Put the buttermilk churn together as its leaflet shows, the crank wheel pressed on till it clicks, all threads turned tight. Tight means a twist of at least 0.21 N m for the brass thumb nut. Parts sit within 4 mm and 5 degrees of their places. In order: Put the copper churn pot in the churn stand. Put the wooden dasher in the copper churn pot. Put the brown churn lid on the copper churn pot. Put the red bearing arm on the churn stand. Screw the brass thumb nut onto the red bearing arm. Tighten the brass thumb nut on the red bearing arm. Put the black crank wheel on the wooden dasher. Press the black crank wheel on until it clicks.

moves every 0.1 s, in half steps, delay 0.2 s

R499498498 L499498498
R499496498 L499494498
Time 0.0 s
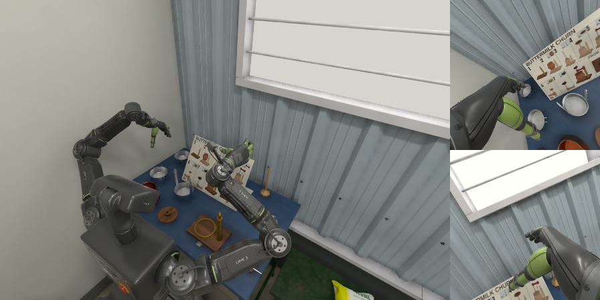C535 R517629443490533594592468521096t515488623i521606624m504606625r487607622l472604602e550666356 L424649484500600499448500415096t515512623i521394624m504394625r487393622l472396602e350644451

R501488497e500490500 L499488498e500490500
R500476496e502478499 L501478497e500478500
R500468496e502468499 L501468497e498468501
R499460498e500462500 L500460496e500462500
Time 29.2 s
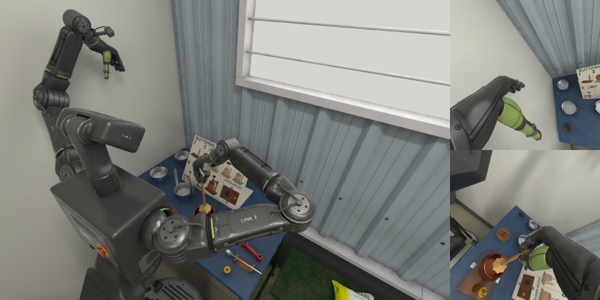C535 R484652414500600501415499553000t515540625i524556626m506551625r490542559l479541553e553614345 L384568492501600499485500401096t515512623i521394624m504394625r487393622l472396602e344580441

hold
hold
hold
R497512495
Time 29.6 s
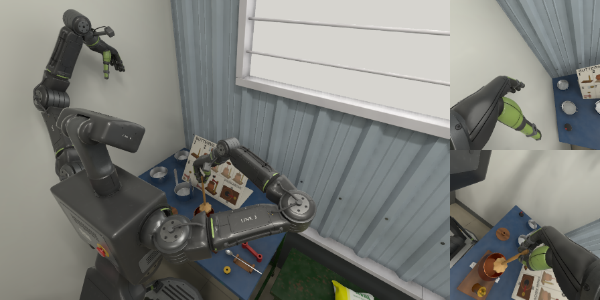C535 R484652414500600501415499553000t515540625i524556626m506551625r490542559l479541553e553614345 L384568492501600499485500401096t515512623i521394624m504394625r487393622l472396602e344580441

R496526491
R497536488
R495540489
R496542491
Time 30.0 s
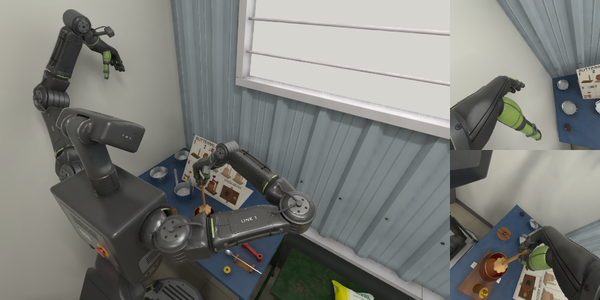C535 R483657413500600501415499553000t515540625i524556626m506551625r490542559l479541553e554616344 L384568492501600499485500401096t515512623i521394624m504394625r487393622l472396602e344580441

R497546495e503514497
R500554496
R501560497
R500558500
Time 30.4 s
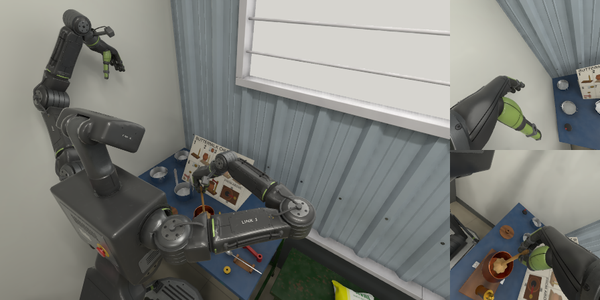C535 R483668412500600501415499553000t515540625i524556626m506551625r490542559l479541553e554620344 L384568492501600499485500401096t515512623i521394624m504394625r487393622l472396602e344580441

R500552500
R501538497
R501526497
R501518497
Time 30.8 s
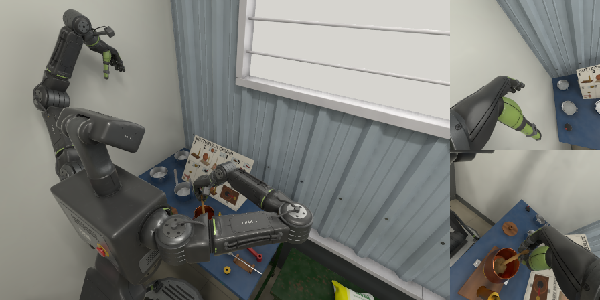C535 R483680412499600501415499553000t515540625i524556626m506551625r490542559l479541553e554626344 L384568492501600499485500401096t515512623i521394624m504394625r487393622l472396602e344580441

R499512498
R499510498
R501510497
R501506497
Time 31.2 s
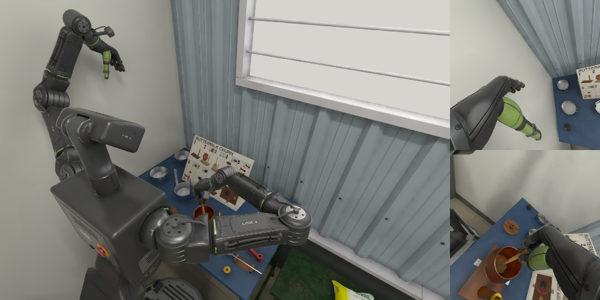C535 R483683412499600501415499553000t515540625i524556626m506551625r490542559l479541553e554628344 L384568492501600499485500401096t515512623i521394624m504394625r487393622l472396602e344580441

hold
Rt501506498l500500501
Rm500498499
Rt501507498i499495498l501500500
Rt501500499i499500499m501504500r500500501l501499501
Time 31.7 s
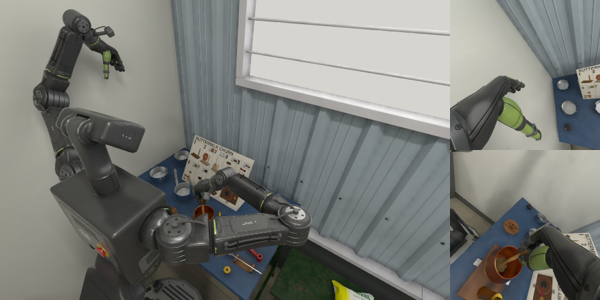C535 R483684412499600501415499553000t515540624i524556626m506551625r490542559l478541554e554628344 L384568492501600499485500401096t515512623i521394624m504394625r487393622l472396602e344580441

R500500496499498498500t500488500i500511500m501515501r500500503l501498503
Rt500480500i501515500m501522501r500499504l500499503
R501496497500500500500t500481500i501516499m500521501
R499484498t500489500i499510499r500500502l500500502
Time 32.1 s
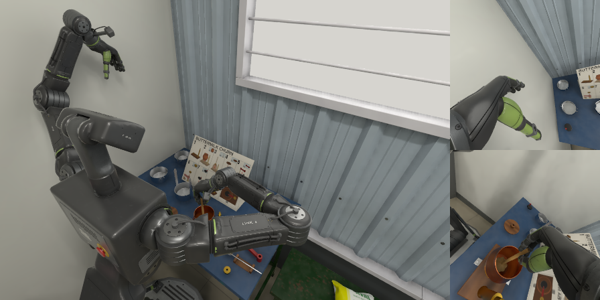C535 R483684412500600501415500552019t515530624i524565626m507564625r490541562l479539556e554628345 L384568492501600499485500401096t515512623i521394624m504394625r487393622l472396602e344580441

R502468499i499504500m500504500r500500502
R508454503r500500502l500500502e501474497 Le500502500
R515450509502500499500r500500502
R526460514512502497500m500499500
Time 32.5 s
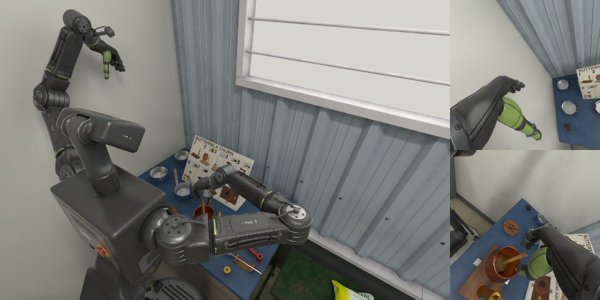C535 R484678413500600501415500552040t515519624i524574626m506575625r490541564l478539558e554625344 L384568492501600500485500401096t515512623i521394624m504394625r487393622l472396602e344580441

R539476522521502493500
R554484530529502491500r500499501
R564484539531502490500
R568486542531504490500
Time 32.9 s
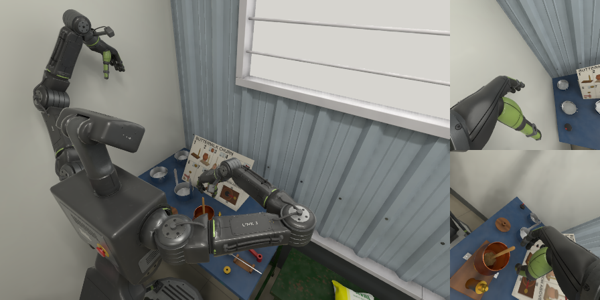C535 R492672419504599515415496553040t515519624i524574626m506574625r490541566l478539559e555623339 L384568492501600499485500401096t515512623i521394624m504394625r487393622l472396602e344580441

R565486541530504488500
R555488534526502490500e500502480
R544490528521502493500e500500487
R531494519515502495500
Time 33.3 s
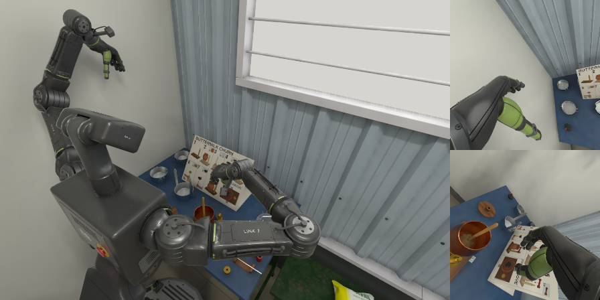C535 R506669429512593535416491553040t515519624i524574626m506574625r490540566l478539559e555625333 L384568492501600499485500401096t515512623i521394624m504394625r487393622l472396602e344580441

R520496511510500498500
R509496505
R503498501502500499500
R499498498
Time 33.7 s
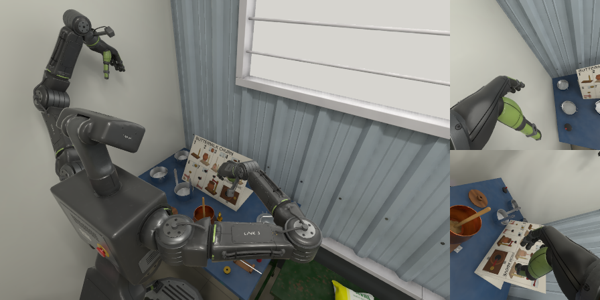C535 R511669432514590542416488553040t515519624i524574626m506574625r490540566l478539559e555626332 L384568492501600499485500401096t515512623i521394624m504394625r487393622l472396602e344580441

hold
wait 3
R498498496
hold
R499498498
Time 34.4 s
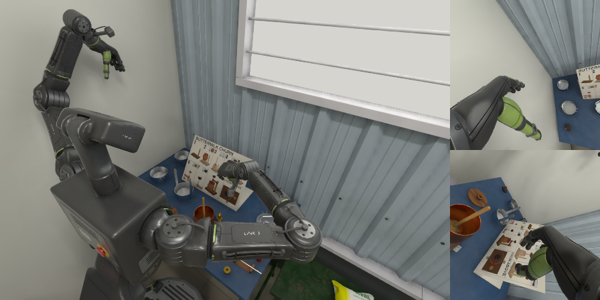C535 R511669432514589543416488553040t515519624i524574626m506574625r490540566l478539559e555626332 L384568492501600499485500401096t515512623i521394624m504394625r487393622l472396602e344580441

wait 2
B498498495
B493491482
B487481464
B481474449
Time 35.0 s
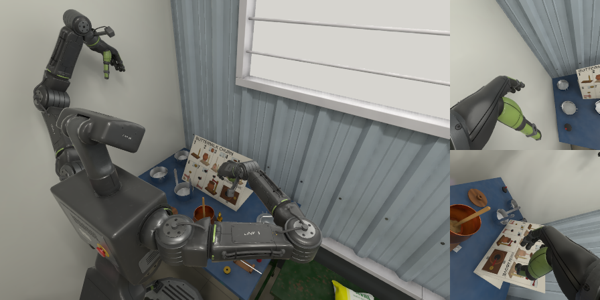C535 R512669431515589542417489554040t515519624i524574626m506574625r490540566l478539559e556626327 L386568492501600499484499401096t515512623i521394624m504394625r487393622l472396602e347580441

B477470441
B477470442
B480474450
B486482463
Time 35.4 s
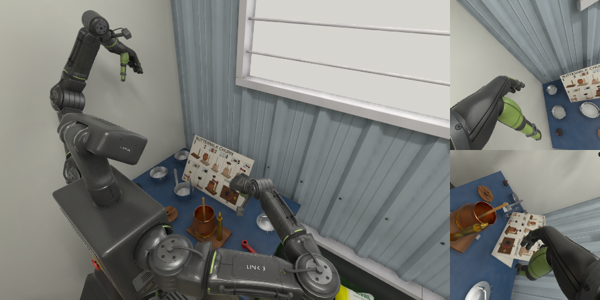C535 R529669402521589540426488566040t515519624i524574626m506574625r490540566l478539559e555626290 L414567481500600500468500405096t515512623i521394624m504394625r487393622l472396602e368579438

B493491481
hold
hold
hold
